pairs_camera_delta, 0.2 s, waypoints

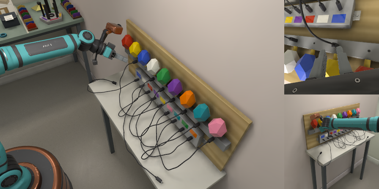R -93 -187 1168, 85 35 41, -28 -37 89, 22. Camera 1761, 0 -69 -72

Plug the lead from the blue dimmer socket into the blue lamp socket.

position x=-13 y=-13 z=+18 rotation rx=+4.9 ry=+6.5 rz=+9.1
